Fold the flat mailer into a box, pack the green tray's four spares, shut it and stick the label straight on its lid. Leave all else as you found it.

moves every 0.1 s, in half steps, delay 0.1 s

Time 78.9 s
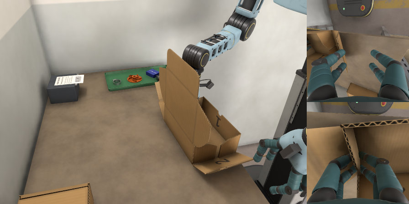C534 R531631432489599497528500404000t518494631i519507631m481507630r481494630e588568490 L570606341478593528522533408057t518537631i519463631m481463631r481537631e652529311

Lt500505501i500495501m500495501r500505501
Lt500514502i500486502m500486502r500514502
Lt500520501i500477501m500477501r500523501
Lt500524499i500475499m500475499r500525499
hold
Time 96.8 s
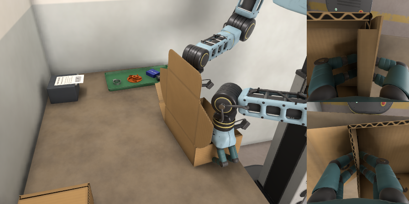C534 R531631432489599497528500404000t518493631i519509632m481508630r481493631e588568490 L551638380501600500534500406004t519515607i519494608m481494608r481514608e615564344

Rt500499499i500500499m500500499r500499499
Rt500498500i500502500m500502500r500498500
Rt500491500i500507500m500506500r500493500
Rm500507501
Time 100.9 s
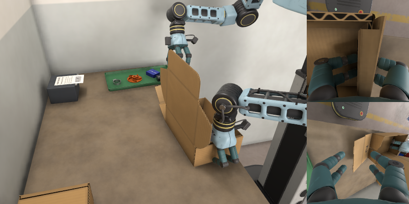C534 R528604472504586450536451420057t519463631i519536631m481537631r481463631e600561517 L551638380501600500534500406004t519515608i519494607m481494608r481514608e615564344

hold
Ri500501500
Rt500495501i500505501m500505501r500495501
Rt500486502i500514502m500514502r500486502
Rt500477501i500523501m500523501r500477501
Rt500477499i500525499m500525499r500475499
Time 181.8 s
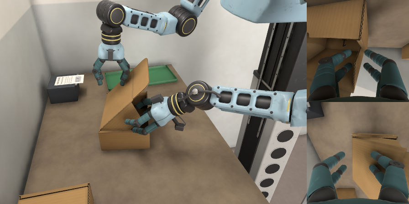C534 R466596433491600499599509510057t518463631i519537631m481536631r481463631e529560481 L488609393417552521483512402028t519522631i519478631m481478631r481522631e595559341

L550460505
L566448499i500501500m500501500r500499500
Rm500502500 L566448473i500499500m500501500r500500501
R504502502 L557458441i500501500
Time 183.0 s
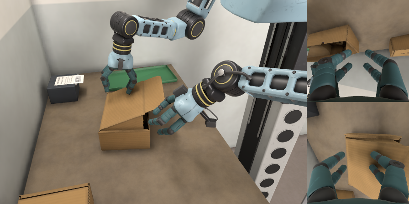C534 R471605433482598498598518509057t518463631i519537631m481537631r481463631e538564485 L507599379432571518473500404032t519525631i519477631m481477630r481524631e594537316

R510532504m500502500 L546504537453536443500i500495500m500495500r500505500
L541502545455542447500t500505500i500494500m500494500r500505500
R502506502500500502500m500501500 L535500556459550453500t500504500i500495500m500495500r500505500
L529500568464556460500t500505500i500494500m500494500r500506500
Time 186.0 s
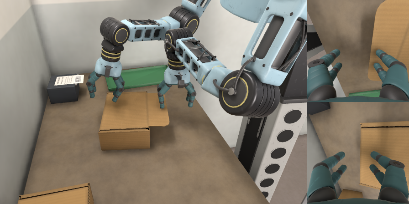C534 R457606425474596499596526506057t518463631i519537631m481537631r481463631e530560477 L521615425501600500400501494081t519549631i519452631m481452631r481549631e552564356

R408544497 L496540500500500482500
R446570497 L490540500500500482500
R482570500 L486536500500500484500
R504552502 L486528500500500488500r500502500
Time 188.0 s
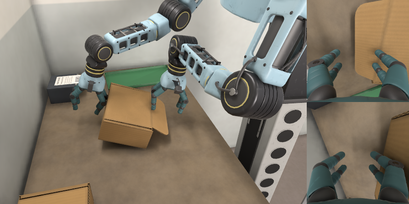C534 R444618424469595498595531506057t518463631i519536631m481535631r481463631e521552470 L512618425479598499402479494079t519547631i519452631m481452631r481544632e553564354

Rm500504499 L452494497r500513499
Rm500505500 L466500498r500518498
Ri500503500m500506500 Lr500515498
L492508498r500514498
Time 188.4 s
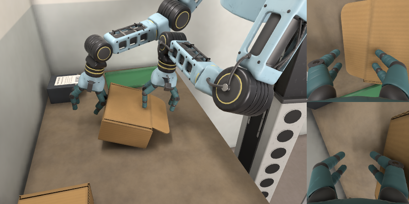C534 R444618424469595498595531506056t518463631i519535631m481535631r481463631e521551470 L506615424481598499402481494078t519546631i519452631m481452631r481547631e548563355

Rm500506499 Lt500506500
Ri500504500m500506499 Lr500498501
Lt500508500r500493501
Lt500509500
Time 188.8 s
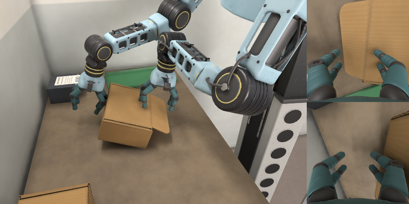C534 R444618424469595498595531505057t518463631i519536631m481536631r481463631e521551470 L505615424480598499402480494077t518544631i519452631m481452631r481556630e548563356

R506500500m500507499 Lt500510500r500494501
R500498500 Lt500511500r500495501
R494492500 L496508496500502494500
R488484502m500507499 L494508496t501511499
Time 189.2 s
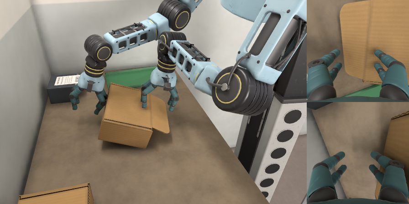C534 R443618424469595498595531505058t518463631i519537631m481536631r481463631e521551470 L505616424480598498402480494079t518547632i519452631m481452631r481549631e548563356

R486476506 L490506498500502492500r500499500
R484470514i500500499 L488504498502502490500t500504499i500502500m500502500r500498500
R486470518500502500500i500499500 L484500498502502488500t500491501i500511501m500511501r500488501e492498512
R490478516i500498500m500497501 L480496500502500488500t500481501i500523499m500523499r500477499e488498514
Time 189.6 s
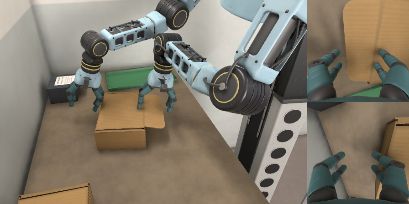C534 R441614425469595498595531506059t518463631i519539631m481542630r481463631e519550470 L503616424483599499402483495087t519556631i519452631m481452631r481548631e547562356

R494490510m500495501 L476498500500500488500t500475500i500531497m500530497r500469497
R498502504 L478500500500500488500t500501500i500491500m500491500r500507500
R500512502 L484504500500500488500t500509499r500515500
R502518500m500498500 L490506500t500515499r500521499
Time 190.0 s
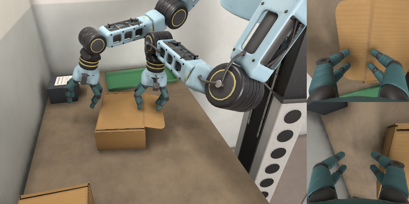C534 R439613427470595499595530505058t518463631i519537631m481538631r481463631e518550471 L499615424489599500401489495056t519540632i519468632m481468631r481534631e545562358

R502524502 L490508500498500494500t500506499i500489499m500489499r500520499
R504524502 Lt500501500r500514498
R506520500 L498502500r500509499
R506512500 L504494500500500496500r500499501
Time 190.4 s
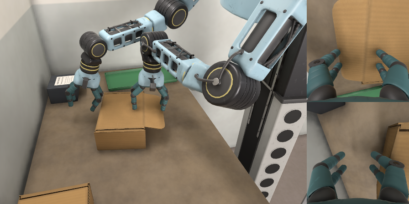C534 R440617427470595499595530505058t518463631i519537631m481537631r481463631e518549470 L498616424491600499401491495081t519549631i519452631m481452631r481556630e543561359

L510482500500500494500r500493501
L528470504502500490500r500492501
L546462509500500490500
L560454511500500490500r500497500
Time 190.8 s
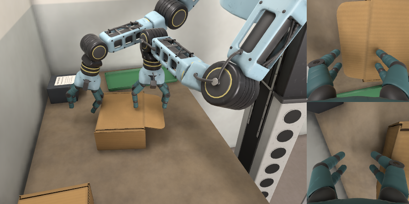C534 R440618427470595499595530505058t518463631i519537631m481537631r481463631e519550470 L500613424494600500400494495081t519549631i519451631m481451631r481551631e543561359

L562446511500500490500r500498500
L556440511500500492500
L550440509500500492500
R502500500 L540450508
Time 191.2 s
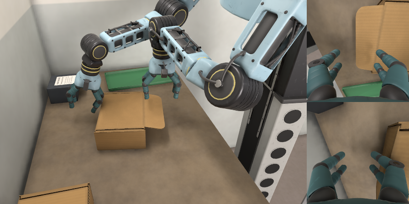C534 R440618427470595499595530505058t518463631i519537631m481537631r481463631e519550470 L510604426499600500400499495081t519549631i519451631m481451631r481549631e545562359

L530460506
L520476504
hold
hold
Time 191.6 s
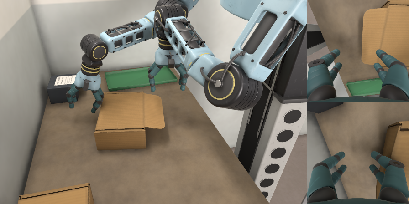C534 R440618427470595499595530505058t518463631i519537631m481537631r481463631e519549470 L514598427501600500400501495081t519549631i519451631m481451631r481549631e545562360

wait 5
L502500502
hold
hold
R504498498 L518514498500500502500
R506498496 L536532496500500508500
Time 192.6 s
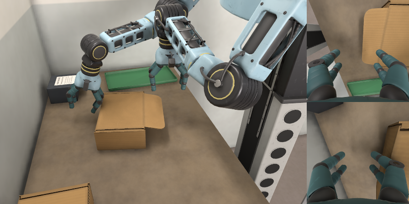C534 R440618427470595499595530505058t518463631i519537631m481537631r481463631e519549470 L514598427501600500400501495081t519549631i519451631m481451631r481549631e545562360

R508498492 L562560493500500514500e552514469
R510498488 L576584489500500520500
R510498488 L566608491500500520500
R508498490 L542620495500500518500
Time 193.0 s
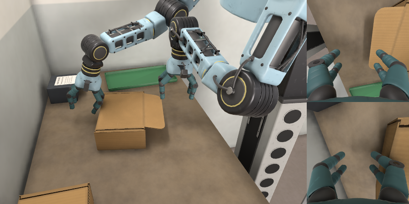C534 R441618425470595499595531505058t518463631i519537631m481537631r481463631e519550469 L523608426493600500400493494081t519549631i519451631m481451631r481549631e552564356

L512612496500500514500
L490590498
L478556498
L476526500500500502500
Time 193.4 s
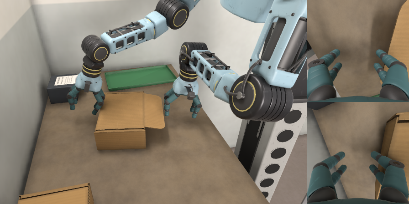C534 R441618424470595499595530505058t518463631i519537631m481537631r481463631e519549469 L525626425486599499401486495081t519549631i519451631m481451631r481549631e557565353

L478508500500500504500
L480498500500500506500
L476492500500500508500
Ri500503500m500503500 L470484498500500510500r500503500
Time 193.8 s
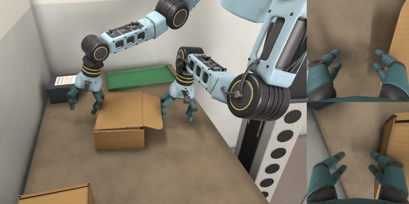C534 R441618424469595499595531505055t518463631i519535631m481535631r481463631e519549469 L522628425484599499401484495079t519547631i519451631m481451631r481546631e556565354

L462474498500500512500
Ri500505500m500505500 L456466497500500512500t499504500r500505500
Ri500506500m500506500 L452458497500500506500t499505499
Rm500507500 L448454497498500500500r500506499
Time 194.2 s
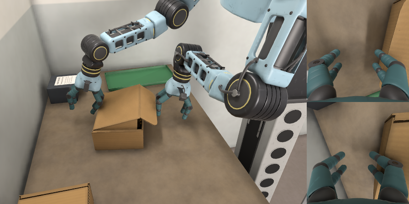C534 R441618424469595499595531505054t518463631i519534631m481533631r481463631e519549469 L517624425478598499403478494079t519546632i519451631m481451631r481546632e554564353

Ri500507500 L446456499500500494500t500505499r500506499
Ri500507500m500508500 L446464499500500492500
Ri500508500m500508500 L446476499r500505499
L448488497500500496500
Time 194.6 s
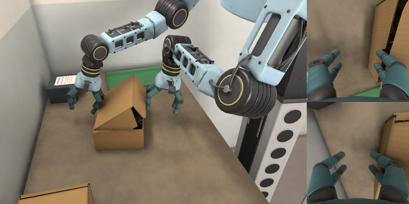C534 R441618424470595499595530505056t518463631i519536631m481536631r481463631e519549469 L508618424480598499402480494082t518550631i519451631m481451631r481549631e549563354

Rm500507500 L464494498
L480496500
Rm500505500 Lt500501500r500502500
R506502502500500502500
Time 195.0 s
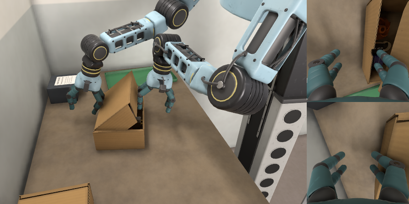C534 R441618424470595499595530505059t518463631i519538631m481538631r481463631e519549469 L502617424482598499402482495083t518551631i519451631m481451631r481550631e546562355

Rm500504500 Lt501500500
Ri500503501m500503500
Lt500499500r500501500
hold
Ri500502500 L500504500500500502500
Ri500501500m500502500 L500512500500500504500t500499500
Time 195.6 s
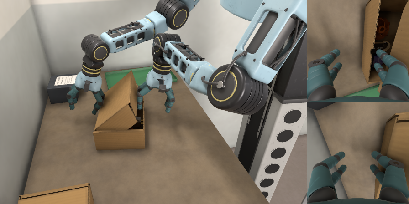C534 R441618424469595499595531505060t518463631i519539632m481538631r481463631e519549469 L502617424482598499402482494082t519550631i519451631m481451631r481549631e546562356

R500494502 L500520500500500506500r500501499e510506502
R494478500 L500526500
R492448500i500501499m500502500 L500522500
R494414500i500499499m500499500 L500514502
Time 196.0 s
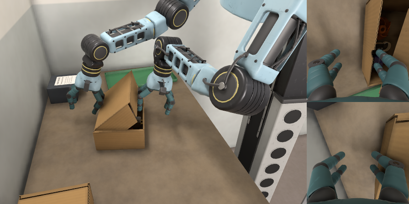C534 R441617424469595499595531505060t518463631i519539632m481539631r481463631e519549469 L502619424479598499402479495081t519549631i519451631m481451631r481549631e547562356

R516402504500500496500i500498500m500498500
R552412507500500486500i500498500m500497500
R588436511502500474500m500498500
R614460513502500466500e536532510 L502500500r500499501
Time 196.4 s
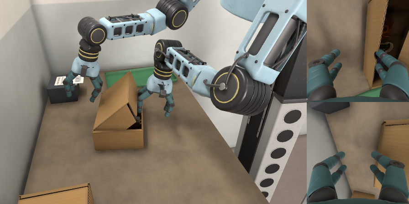C534 R442603424471596498596529504059t518463631i519538631m481538631r481463631e519551472 L502621424478598499403478495081t519549631i519451631m481451631r481550630e547563356

R610486513502500468500 L502504502498502498500t500502500i500498500m500498500r500501501
R586510509 L502508504498504496500
R556524507500500490500 L502516508500504494500t500504500i500497500m500497500r500502500
R534526502500500498500 L500522512500502492500r500502500
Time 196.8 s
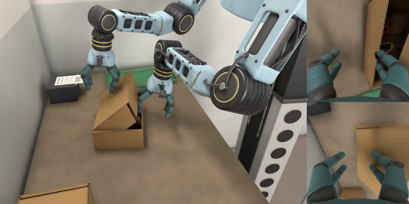C534 R459599426486599499599514505058t518463631i519537631m481537631r481463631e526556474 L502622424479598499402479495083t519550631i519450631m481450631r481552631e547562356

R524524502500500502500 L498526512500500492500t500505500i500497500m500497500r500502500
R520520502500500504500m500503500 L500526514500500490500r500502500
R516516502500500504500i500504500 L500524512
Rm500504500 L500520508
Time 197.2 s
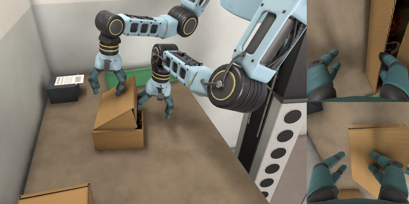C534 R463602427486599499599514505055t518463631i519534631m481534631r481463631e529559476 L502626426484599499401484496090t519554631i519448631m481448631r481554631e546563359

R506506500500500502500i500505500m500504500 L500516504
R504504500m500504500 L500514500
Ri500504501 L500510500r500499501
hold
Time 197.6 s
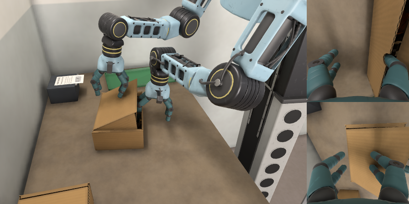C534 R465604427485599499599515505057t518463631i519537631m481537631r481463631e531560477 L502629427485599499401485496091t519555631i519447631m481447631r481555631e546563361

Rm500501500
Rm500499500 Lt500498501i500504501m500504501r500495501
Lt500494501i500510501m500510501r500489501
Ri500502500 Lt500490501i500516501m500516501r500483501
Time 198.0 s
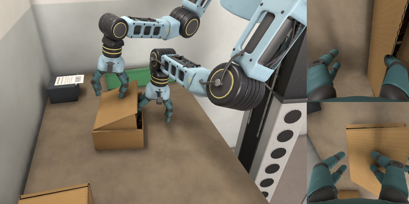C534 R465604427485599499599515505058t518463631i519538632m481538631r481463631e531560477 L502630427485599499401485496089t519554632i519449632m481448632r481554631e546563361

Lt500490500i500514500m500515500r500484501
Lm500509499r500489500
Lt500495499i500504499
Ri500500499 Lt500495499i500502499m500502499r500493499
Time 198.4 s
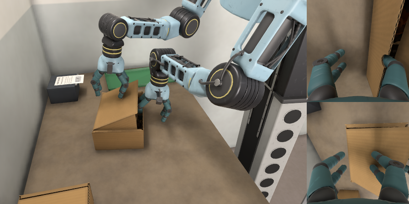C534 R465604427485599499599515505060t518463631i519539631m481538631r481463631e531560477 L501629427485599499401485496065t519544632i519463632m481463632r481544632e546563361

Ri500498500 Lt500498499i500499499m500499499r500495499
Li500497500m500498500r500497500
Lt500501500i500496500m500496500r500499500
Ri500499500 Li500496500m500496500r500499500
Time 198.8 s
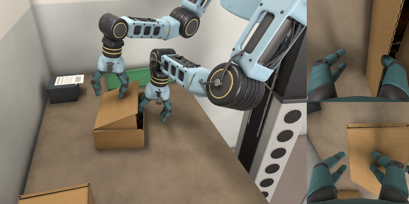C534 R465604427485599499599515505058t518463631i519538631m481538631r481463631e531560477 L502630427485599499401485496064t519543631i519462631m481463631r481542631e546563361

L502500500t500501500r500500499
L502502500r500499500
Li500501500m500501500r500499500
L502502500500500498500i500501500m500501500r500500501
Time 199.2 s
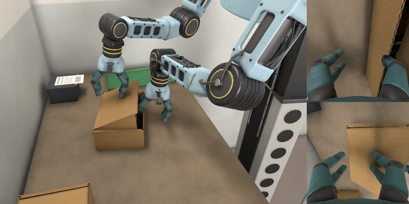C534 R465604427485599499599515505058t518463631i519537631m481538631r481463631e531560477 L502630427485599499401485496068t519544631i519460631m481460631r481544631e546563361

Lt500503500i500498500m500498500r500502500
L500502500t500505500i500495500m500495500r500504500
Lt500514500i500484500m500484500r500514500
Lt500515499m500485500r500516499
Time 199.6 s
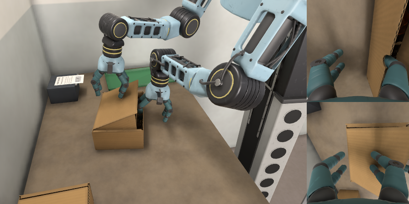C534 R465604427485599499599516505058t518463631i519537631m481538631r481463631e531560477 L502630427485599499401485496074t519548631i519457631m481458631r481547631e546563361

Lt500514499r500515499
Lr500510498
Lt500503500i500499500m500501500r500504499
Lt500492501i500509501m500510501r500490502
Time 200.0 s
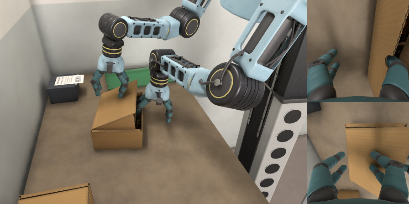C534 R465604427485599499599515505057t518463631i519536631m481537631r481463631e531560477 L502630427486599499401486496101t519562631i519445631m481445631r481562631e546563361

Ri500501500 Lt500490501i500510501m500511501r500488502
Lt500491501r500489502
Rm500500501 Lt500494501i500506500m500506500r500492501
Lt500496500i500505500m500504500r500493500
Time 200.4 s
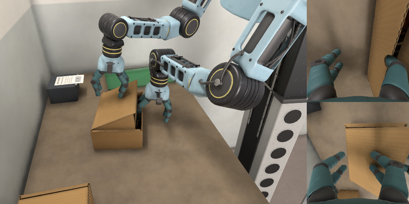C534 R465604427485599499599515505057t518463631i519536631m481537631r481463631e531560477 L502630427486599499401486496083t519553632i519453632m481455632r481552632e546563361

L502502500t500501500i500499500m500499500r500498500
Lt500506500i500490500m500489500r500506500
Lt500509499i500484499m500483499r500511499
Rm500501500 Lt500509499i500486499m500485499r500511499
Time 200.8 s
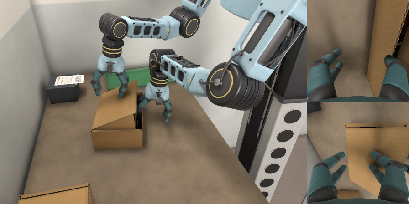C534 R465604427485599499599515505058t518463631i519537631m481536632r481463631e531560477 L502630427486599499401486496087t519554632i519451633m481452632r481553632e546563361

Lt500507499r500509499
Lt500506499r500506498
hold
Lt500505499i500496500m500496500r500505499
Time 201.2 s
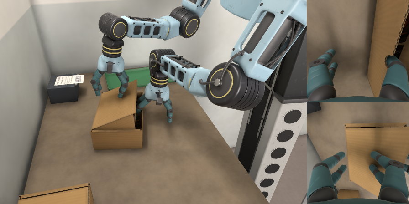C534 R465604427485599499599515505057t518463631i519537631m481536631r481463631e531560477 L502630427486599499401486496106t519563631i519440632m481440631r481562631e546563361

Lr500506499
Rm500502500 Lt500505499i500495500m500495500r500508499
Lr500506499
Rm500502499 L500502500t500503500
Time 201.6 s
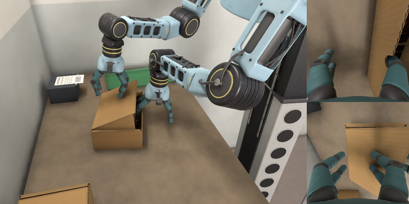C534 R465604427485599499599515505057t518463631i519537631m481536631r481463631e531560477 L502630427486599499401486496112t519568630i519435631m481435631r481568630e546563361

hold
L502502500t499500501
Rm500502500 Lt499498501r500499501
Lt500497501
Lt500496501r500498501
Lt500496501
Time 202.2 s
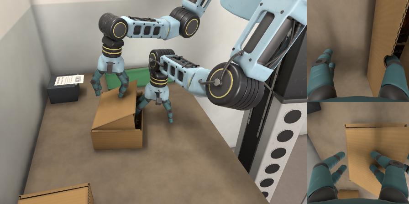C534 R465604427485599499599515505057t518463631i519537631m481537631r481463631e531560477 L501630427486599500401486496112t518569631i519434631m481434631r481570630e546563361

Lr500497501
Ri500501500 Lt500498500r500497501
Rm500501501 L504498500r500497501
L502490500r500497501
L502484498500502502500t500495501i500507502m500508502r500491502
R504502502500500502500 L500480496500502508500t500494502i500510503m500510503r500490503
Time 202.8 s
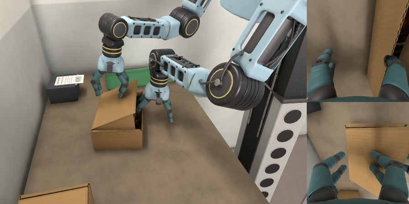C534 R465604427485599499599515505058t518463631i519537631m481537631r481463631e531560477 L502630427486599500401486496112t518564631i519434631m481434631r481566631e546563361

L498480494500502516500i500510503m500510503r500491503
R504504502500502502500 L500482492498500520500t500496501i500509502m500509502r500492502
R504504502 L500482490498500524500t500497500i500508501m500508501r500493501
R504504504500502502500 L502480488500500524500t500498500i500507501m500507501r500492501
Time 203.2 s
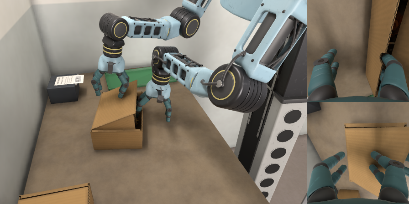C534 R465604427484599499599516504057t518463631i519537631m481537631r481463631e531560477 L501627426480598499402480497096t518556634i519444634m481444634r481556634e547563358

R504502502502502504500 L502480490500500526500t500497500i500508501m500508501r500492501
L502480492500500532500t500497500i500509500m500508500r500491500
Rm500502500 L502476494498500532500t500497500i500509500m500509500r500490500
R502502502 L504470498500500526500t500496499i500509499m500509499r500490499
